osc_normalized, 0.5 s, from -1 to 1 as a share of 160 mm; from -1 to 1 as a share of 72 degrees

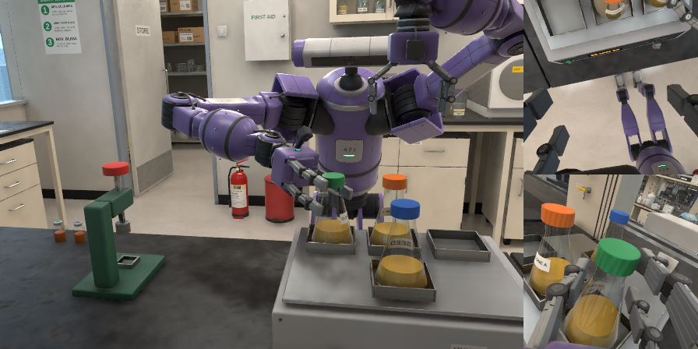R 676 -37 1111, 76 62 -17, 64 -77 7, 55. L 549 116 1249, 0 0 -100, 0 -100 0, 128. Camera 1524 -11 1390, -94 -19 -27, -18 98 -3

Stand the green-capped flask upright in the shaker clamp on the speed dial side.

[-0.115, -0.033, 0.006, -0.004, 0.003, -0.001, -0.60, 0.000, 0.000, 0.000, 0.000, 0.000, 0.000, -1.00]
